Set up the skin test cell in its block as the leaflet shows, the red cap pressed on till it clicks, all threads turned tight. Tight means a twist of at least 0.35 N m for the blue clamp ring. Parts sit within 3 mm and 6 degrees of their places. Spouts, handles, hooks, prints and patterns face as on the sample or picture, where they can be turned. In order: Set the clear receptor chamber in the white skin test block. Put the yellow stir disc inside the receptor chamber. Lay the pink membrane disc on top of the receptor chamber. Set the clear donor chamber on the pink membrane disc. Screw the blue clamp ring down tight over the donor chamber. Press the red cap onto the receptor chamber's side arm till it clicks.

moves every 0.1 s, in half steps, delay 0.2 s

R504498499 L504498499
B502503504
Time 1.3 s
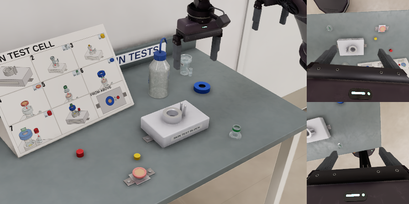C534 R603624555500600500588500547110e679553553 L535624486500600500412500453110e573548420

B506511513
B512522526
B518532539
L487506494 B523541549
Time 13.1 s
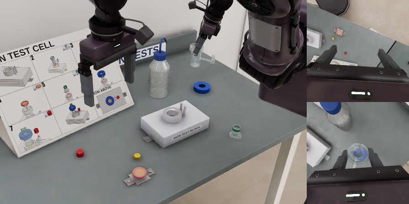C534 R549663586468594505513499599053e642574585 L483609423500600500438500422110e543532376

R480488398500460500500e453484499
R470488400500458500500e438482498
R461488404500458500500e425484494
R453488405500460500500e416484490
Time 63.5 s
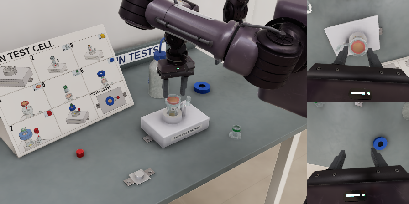C534 R575669565499600500419500559067e641570584 L525673521500600500404500470050e500574458

R508534405 L418516457500560500500e486486460
R510538398 L410528455500564500500e489488465
R510538396 L410530455500564500500
R510538398 L411530454500566500500e484514462
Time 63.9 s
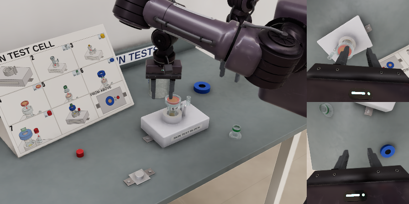C534 R577675550500600500419500559049e633573585 L512673515500600500400500504045e497570450

R511540400 L411530454500566500500e482530461
R512544404 L411530454500566500500e485532466
R511546410 L411530454500566502500e488534468
R508544437 L411530454500566502500e488540472
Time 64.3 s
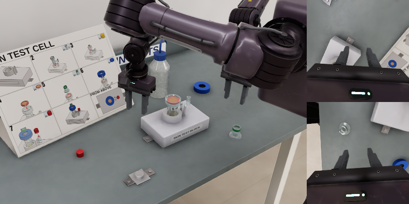C534 R579684528500600500419500559049e612579582 L492680505501600500414501551045e493572441

R506538468 L412530456500566502500e492536479
R504522489 L414530458500568502500e495538487
Re498500498 L417530459500566500500e498542498
L419532461500564500500e497540507
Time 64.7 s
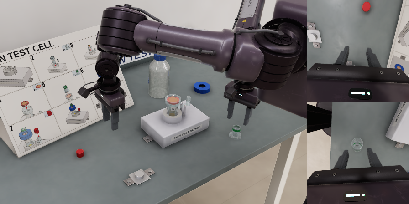C534 R580694513500600500419500559049e597588576 L471688495500600500449500586045e491579433

L423538462500562502500e501542516
L450540473500550502500e503542518
L477534488500534502500
L495518497500518502500
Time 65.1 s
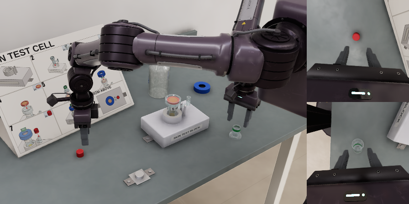C534 R580695513500600500419500559049e596589576 L455695487501600500490500600045e490588433

L502502500
hold
R504500499
hold
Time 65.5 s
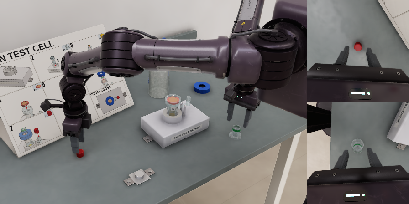C534 R580695513500600500419500559049e596589576 L449701484500600500512500599045e491591434

hold
R502500502 L504498501
hold
hold
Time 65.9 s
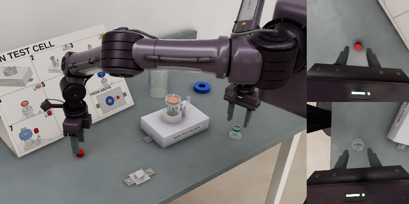C534 R580695513500600500419500559049e596589576 L449701484500600500512500599045e491591434

L504498501
hold
L504498499
R504510501
R504532501
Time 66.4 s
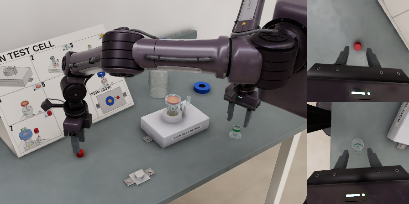C534 R580695514500600500419500559049e597589576 L449701485500600500512500599045e491592435

R504542501
R504536499
R502522500
hold
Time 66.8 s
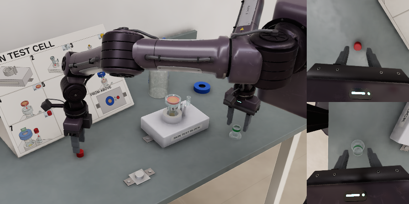C534 R581701514500600500419500559049e597593575 L449701484500600500512500599045e491592434

hold
R504498499500500500475
hold
hold
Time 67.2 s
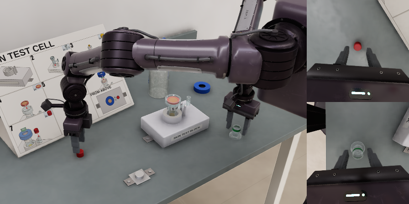C534 R581704514500600500419500559049e596595575 L449701484500600500512500599045e491592434

hold
hold
hold
hold
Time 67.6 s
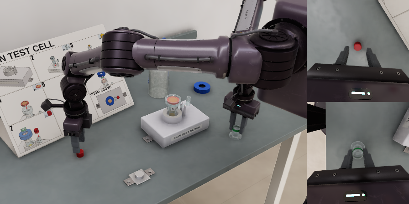C534 R581704514500600500419500559026e596595575 L449701484500600500512500599045e491592434

hold
R500476500
R494452501e500462502
R476432503
R458420504
R440422508
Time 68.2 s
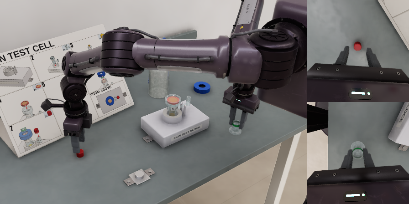C534 R579697514500600500419500559026e597591576 L449701485500600500512500599045e491591435

R427430510
R419438512
R415446513e480460480
R413450511
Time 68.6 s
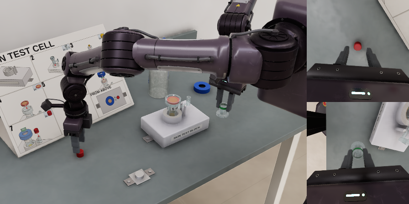C534 R567682516500600500419500559026e596579575 L449701484500600500512500599045e491591435

R411452512
R409456512
R409462514
R415478513
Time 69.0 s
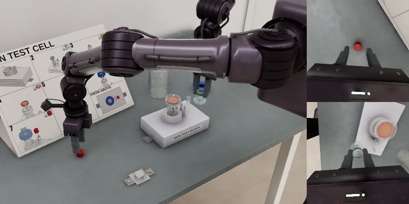C534 R544669519500600500419500559026e591572570 L449701484500600500512500599045e491591435

R425494511
R454512507e470506471
R482522503
R498516502
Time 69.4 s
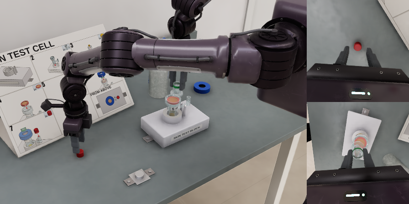C534 R526666521500600500419500559026e583570563 L449701484500600500512500599045e491591434

hold
hold
R504500499
hold
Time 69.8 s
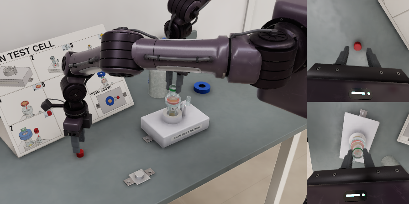C534 R524669521500600500419500559026e581571561 L449701484500600500512500599045e491591434

R504504499
R506508501
R506510501
R504510501
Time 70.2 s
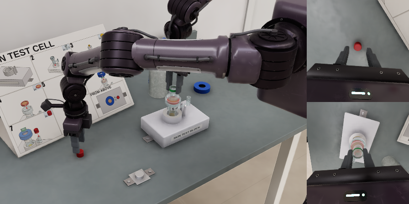C534 R524670521500600500419500559026e581572561 L449701484500600500512500599045e491591434

hold
R504502499
hold
hold
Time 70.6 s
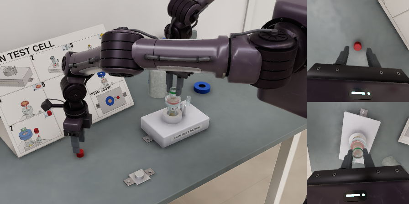C534 R525671521500600500419500559026e581573561 L449701484500600500512500599045e491591434

hold
hold
hold
R504498501
hold
hold
R504498499500500500514
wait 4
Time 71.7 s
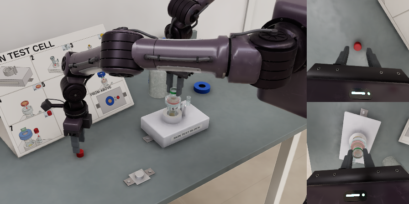C534 R525671521500600500419500559026e581573561 L449701484500600500512500599045e491591434

hold
R504496501
R504476501500498500500
R508460509500492500500
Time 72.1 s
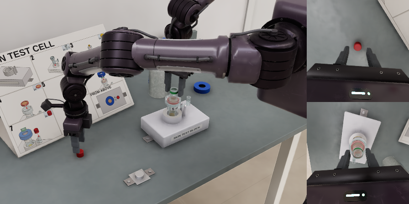C534 R525671521500600500419500559040e581573561 L449701484500600500512500599045e491591434

R524474540500476500500
R541500571500460500540
R548522586500454500540e551492541
R546536589500452500540e548496535
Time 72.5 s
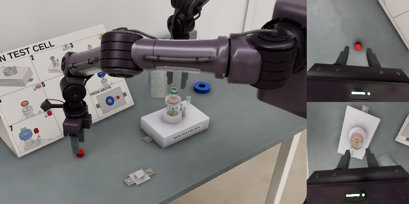C534 R528666527500600500412500547040e584569564 L449701484500600500512500599045e491591434

R546542587500450500540e545502532
R545540585500450500538
R545540585500452502500
R545540585500452502500
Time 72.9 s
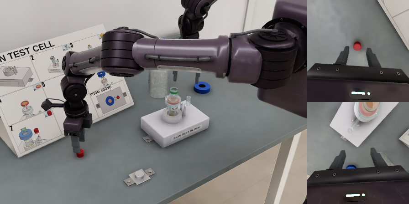C534 R538675547500600500401500512073e596568573 L449701485500600500512500599045e491591434

R547540584500452500500e547536530
R546540587502452500500e551558533
R548542586502452500500e550550527
R547542584500450500500e542540518
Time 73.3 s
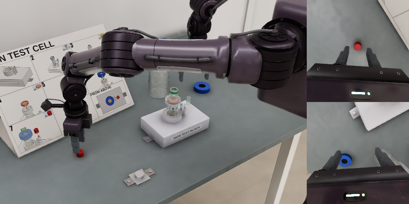C534 R547684566500600499403500475089e607572579 L449701484500600500512500599045e491591434

R543546581500452502500e537544513
R539548572500454502500e524540508
R528544548502464500500e505528503
R515536524502476500500e492524500
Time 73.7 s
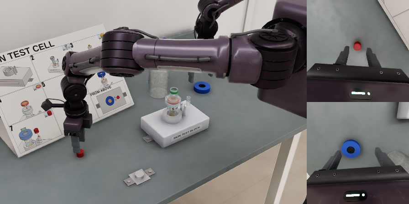C534 R557694585500600500418500442089e619582584 L449701485500600500512500599045e491592434

R505522507500488500500e490520500
hold
hold
hold
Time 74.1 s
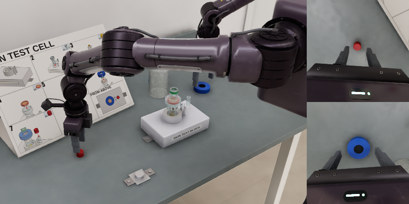C534 R559701590500600500428500430089e620587585 L449701485500600500512500599045e491591434

hold
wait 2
R499496496
hold
R502498498
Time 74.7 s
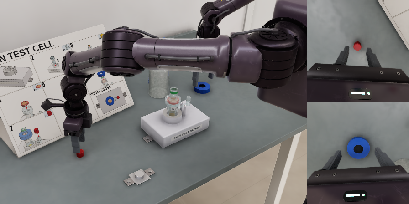C534 R559701590500600500428500431089e620587585 L449701485500600500512500599045e491591434

hold
hold
R502518502
R500538502
R502538500
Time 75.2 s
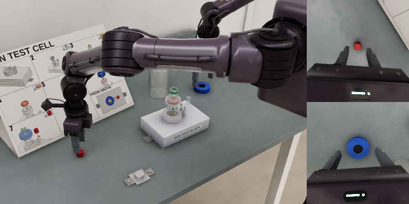C534 R559701590500600500428500431089e620587585 L449701485500600500512500599045e491591434

R502526500
R502514500
hold
R504498497
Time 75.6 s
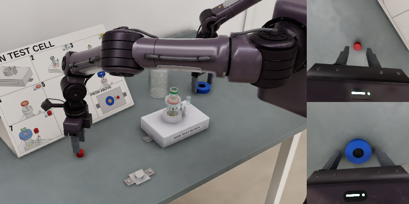C534 R559708590500600500428500430089e618591584 L449701485500600500512500599045e491591434

R504498497500498500460
R502498498500498500460
R502498500500500500460
R502498500
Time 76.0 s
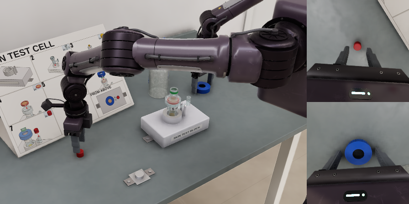C534 R559709590500600500428500430089e617592584 L449701485500600500512500599045e491591434

hold
R502498498502500500460
R502498498502500500460
R502498498500500500490
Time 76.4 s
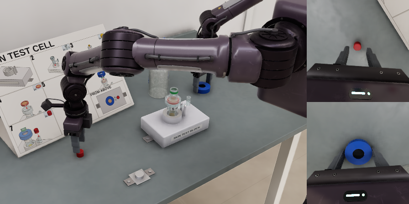C534 R559709590500600500428500430066e617592584 L449701485500600500512500599045e491591434

R502498500500500500490
R502498500500500502490
hold
hold
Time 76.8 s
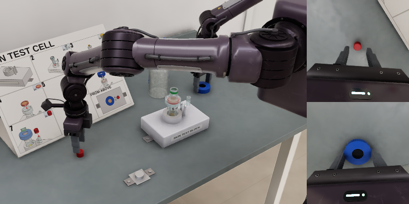C534 R559709590500600500429500430065e617592584 L449701485500600500512500599045e491591434

hold
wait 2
R504478491500488500500
R508456478500472500500
R513446453500450498500e517478505
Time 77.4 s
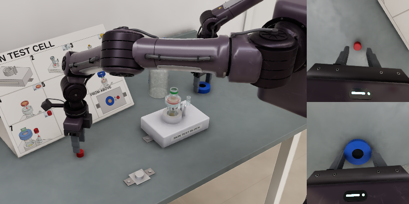C534 R559709590499600500429500430065e618592584 L449701485500600500512500599045e491591434

R520446427500432498500e524482506
R523448412500424500500e523486504
R522452406500424500500e513484502
R522456404500424498500e496480499
